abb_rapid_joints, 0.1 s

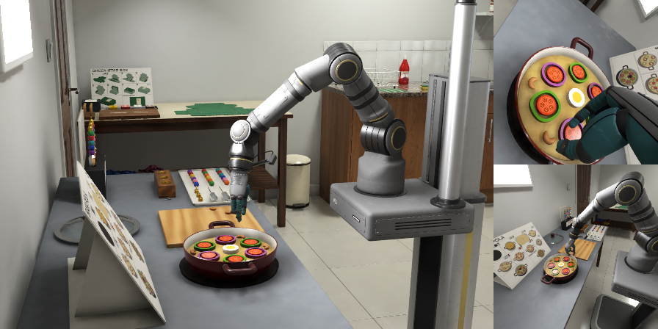R joints -28 33 -36 108 -120 -48 75, 474 43 914, -10 -18 -98, 50 84 -21, 11, tips 13 23 105, 13 56 106, 5 37 62. Torso joints 582. Base. Camera 782 1509 1424, -21 -95 -24, -98 21 0
MoveAbsJ [-27.7,32.6,-35.9,108.4,-120.4,-48.1,75.4], vmax, fine, tool0;
g_MoveTo 11.3;
Set_thumb [12.6,22.6,104.6];
Set_index [12.6,56.1,105.8];
Set_middle [5.3,36.8,62.0];
Set_torso [581.7];
Set_base [0.0,0.0,0.0];

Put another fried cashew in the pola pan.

MoveAbsJ [-26.5,32.6,-36.1,108.6,-118.2,-47.1,76.2], vmax, fine, tool0;
g_MoveTo 11.4;
Set_thumb [12.7,22.7,104.6];
Set_index [12.4,56.2,105.8];
Set_middle [5.2,36.8,62.1];
Set_base [0.0,-0.1,0.0];
